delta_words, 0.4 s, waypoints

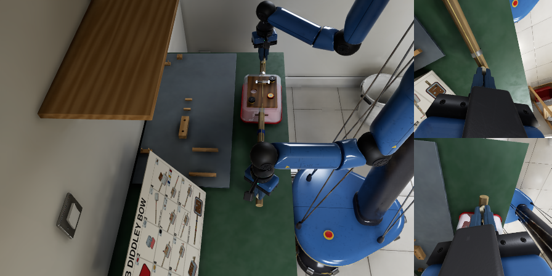R 163 1043 1196, 0 100 0, 98 0 17, 9. L 92 1046 543, 0 100 1, 75 0 -66, 7. Base. Camera 1142, -6 80 59, 100 8 0

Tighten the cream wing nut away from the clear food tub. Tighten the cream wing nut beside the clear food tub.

R left 2 up 1 near 2 ccw 19 close 9 L right 3 up 1 away 4 tipnear 1 ccw 22 close 7 B500500500
